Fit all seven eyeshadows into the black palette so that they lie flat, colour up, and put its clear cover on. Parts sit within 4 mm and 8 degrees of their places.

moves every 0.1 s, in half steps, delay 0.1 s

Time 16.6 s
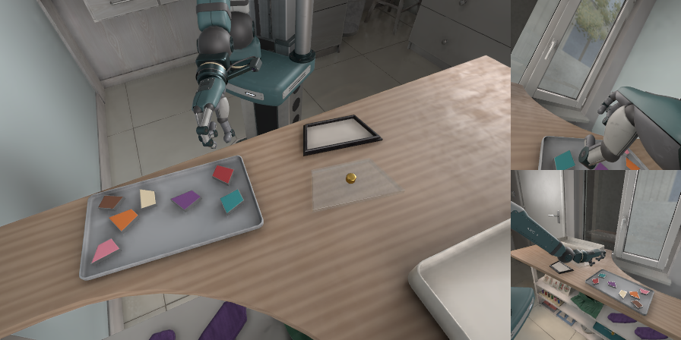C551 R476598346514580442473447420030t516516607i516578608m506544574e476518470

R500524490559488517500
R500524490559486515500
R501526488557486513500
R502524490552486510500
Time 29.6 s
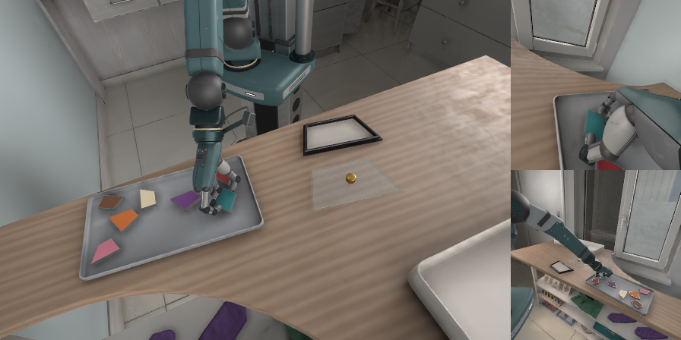C551 R474629336531593482451500413026t516519606i516575608m506544568e474526441

hold
hold
hold
R510482506500498500500
R525466515500494500500
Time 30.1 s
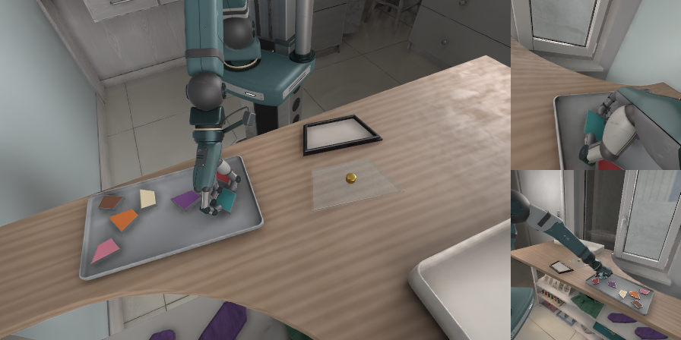C551 R474629336531593482451500413026t516519607i516575608m506544567e474526441

R551452530500490500500
R574452541500484500500
R592458550500480500500
R604468557500478500500
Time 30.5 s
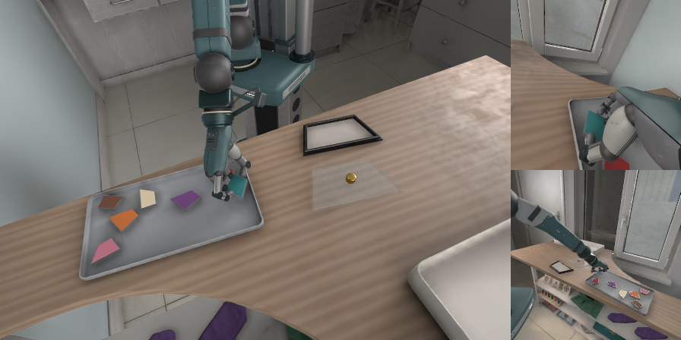C551 R483621341532593484456499410026t516519607i516575608m506544567e476522449

R609482559500476498500
R611492559502476498500
R613498559502474500500
R615500559500472500500
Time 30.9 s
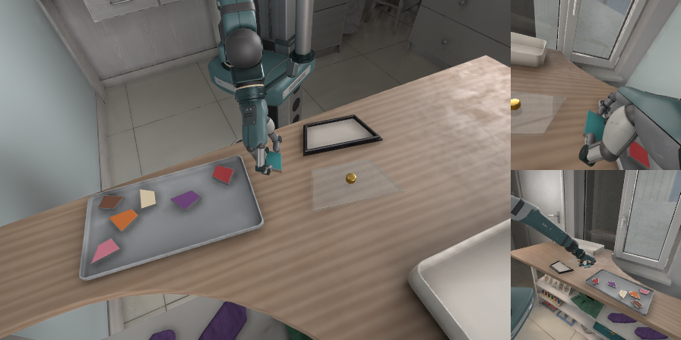C551 R504616353534593489471499404026t516519607i516575608m506544567e480519460

R615502561500472498500
R615500561500472498500
R615502561502472498500
R615504561502470498500
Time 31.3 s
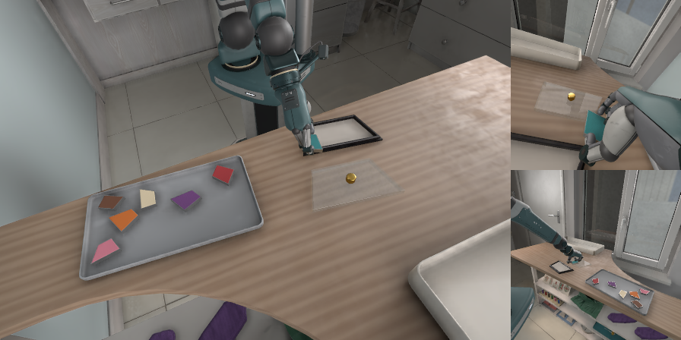C551 R526616365536593496491499400026t516519607i516575608m506544567e482519465

R607514559500472500500
R598524553500476498500
R582532544500480498500
R566536535502484498500
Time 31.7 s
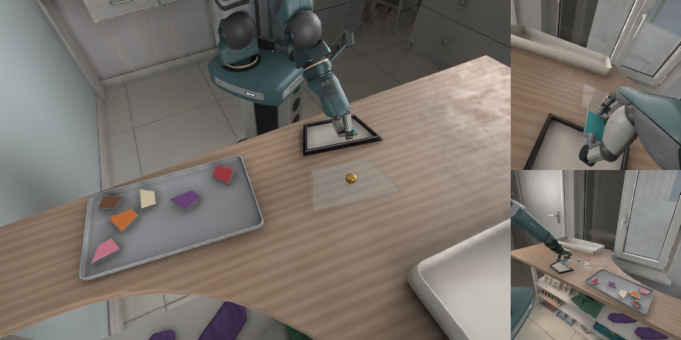C551 R546619377536593503510499400026t516519607i516575608m506544567e485519465

R549530528502488500500
R535522522500492500500
R521510513
R510504504500498498500
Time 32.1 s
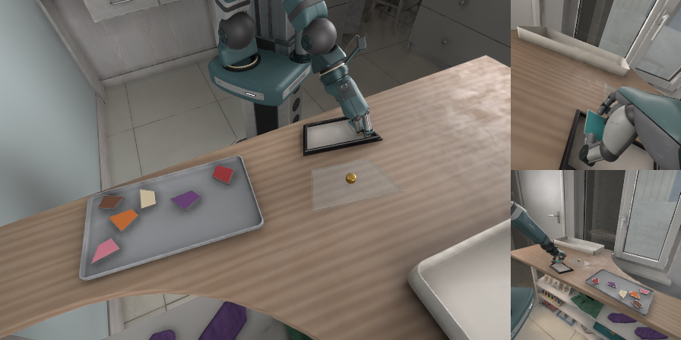C551 R556625382535593506519500402026t516519607i516575608m506544567e489520461

hold
R500500500
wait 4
R502500500
R502502502
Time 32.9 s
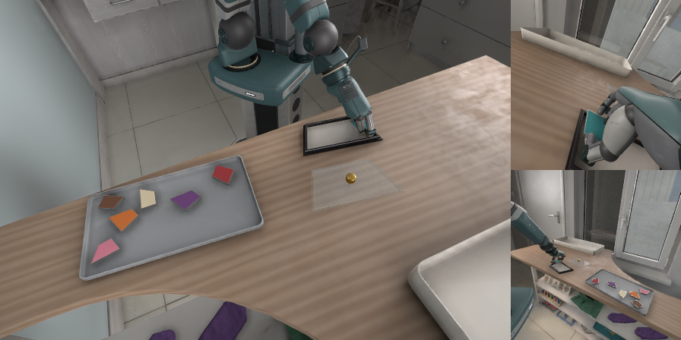C551 R557625383536593506519499402026t516519607i516575608m506544567e490520461

R502506502
R500512500
R500514500
R500514500
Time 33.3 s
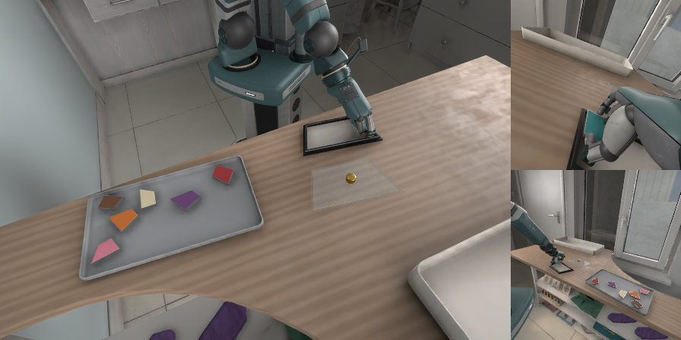C551 R558626383536593507519499402026t516519607i516575608m506544567e490520460

R502510500
R504508498
hold
hold
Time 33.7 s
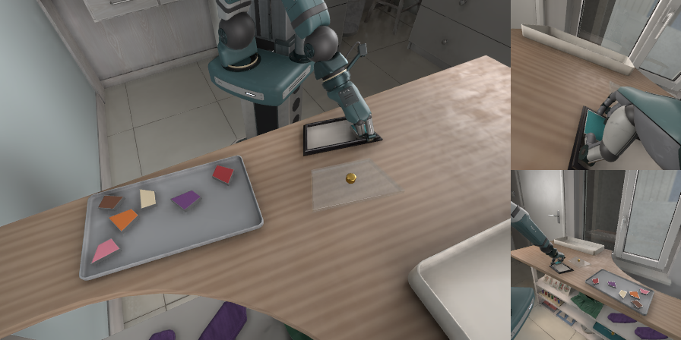C551 R558629383536593507520500402026t516519607i516575608m506544567e492521459

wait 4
Rt500501500i501498500
Rt500500499i500499500
Rt499498501i500502500
Rt499496502i499504500
Rt499497501m500500501
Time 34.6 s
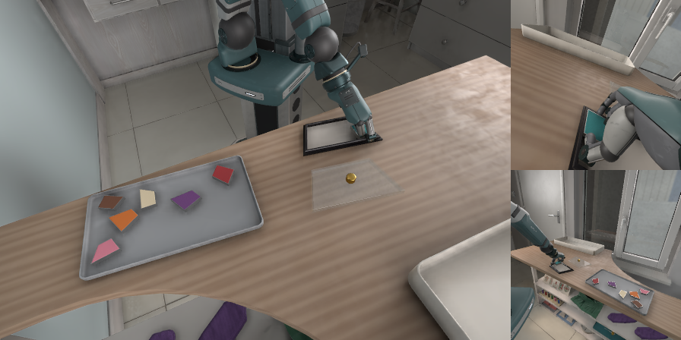C551 R558629383536593507519500402026t516518607i516575608m506544567e492521458

Rt500498500
Ri500502500
hold
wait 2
R488486495t501505499i501495500m500500507
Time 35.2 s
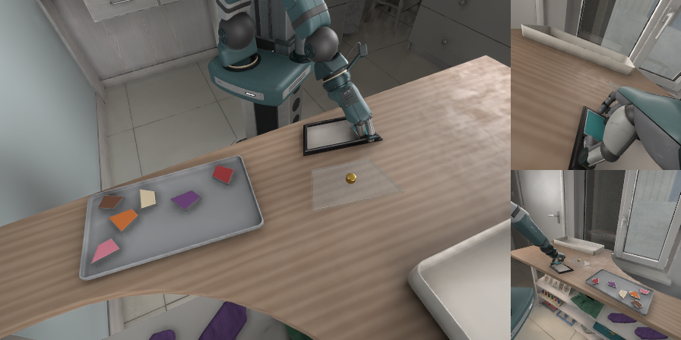C551 R558629383536593507520499402032t516515608i516579608m506544568e492521458

R474470491498502504500
R451460482496504506500i500495500m500500505
R429458475496506510500t500503499i500499500
R411464468497506512500i500498499m500500499
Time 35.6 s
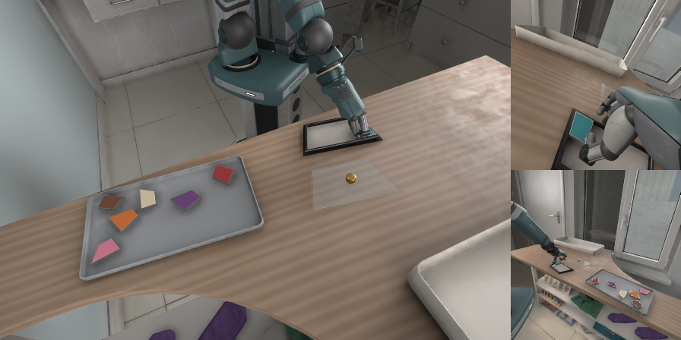C551 R551623380533594504518498402024t517519607i517574608m506543574e488520462

R399472465497508514500t500502500i500498500m500500501
R394484461497508516500t500499500i500498500m500500499
R392492459497508516500t500501500m500500501
R390498459497508516500i500498500m500500499
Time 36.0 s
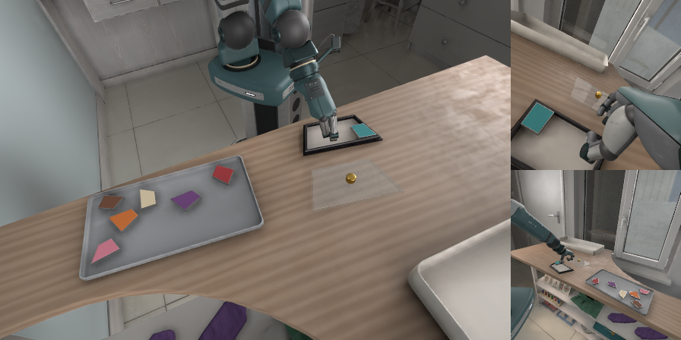C551 R531618373524597501512498401022t516521606i517572607m506543574e482518467

R388500461497510516500t500499500i500500501m500500501
R388500461497510516500t501500500i500501500
R388500459499508516500i500501500
R388502459501508516500t500501500
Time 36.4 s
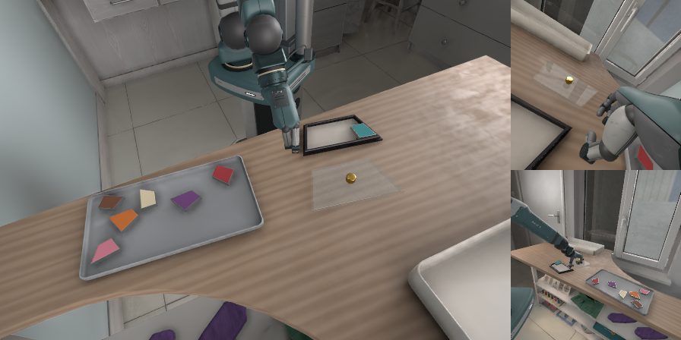C551 R510618365514599498506497400022t517521606i517572608m506543575e480518467

R390506461501508516500
R397512465501506514500
R407520468501506512500
R423526474502504510500
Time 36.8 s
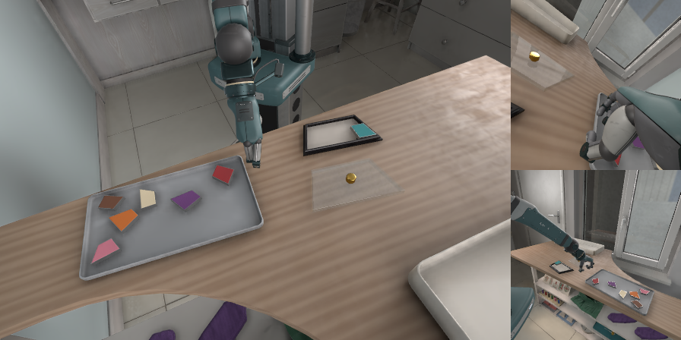C551 R489619358504600499502499400021t517522606i517572608m506543575e478519462

R437526479502502508500
R453522484500502506500
R464518488500502504500
hold
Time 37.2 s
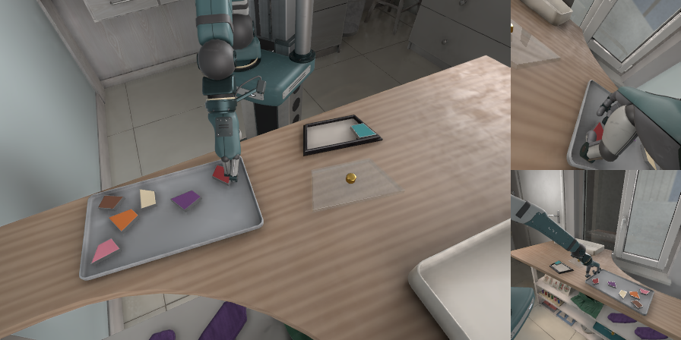C551 R478624354499600499499499400021t517522606i517572608m506543575e476521455

R492502500
hold
R498500500
hold
hold
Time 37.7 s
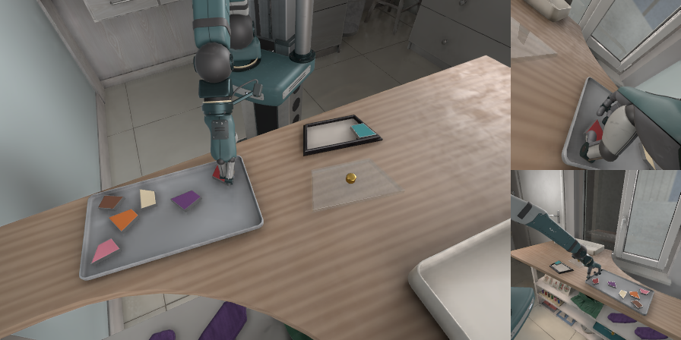C551 R476625353498600499499499400021t517522606i517572608m506543575e476521454

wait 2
R500512500
R500522500
R500524500
R498518500500502500500
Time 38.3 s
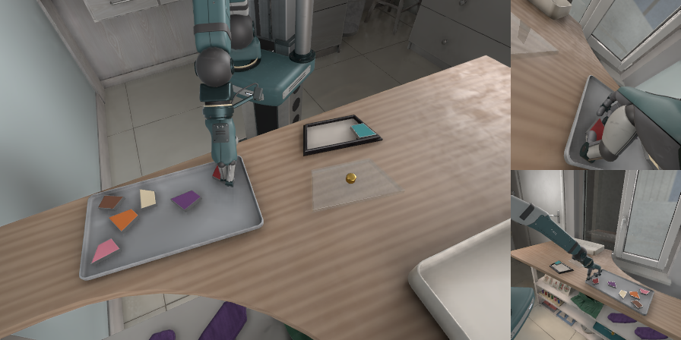C551 R476628353498600499499499400021t517522606i517572608m506543575e476521452

R496510498500512492500
R494504494499522484500
R492500494497532478500
R490500494495536476500
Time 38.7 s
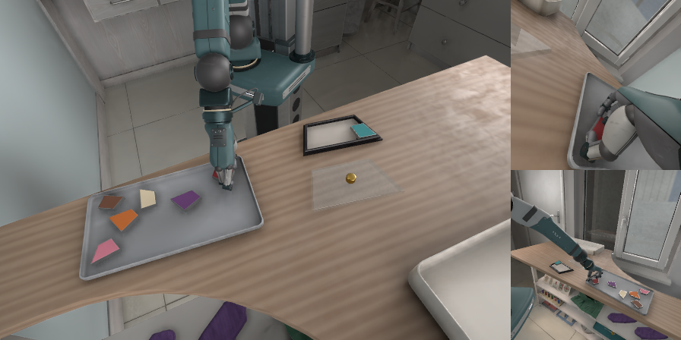C551 R476630352505600499489499401021t517522606i517572608m506543575e476522450

R490500494493536476500
R490500494491536476500
R488500493491534476500
R488500495489532475500
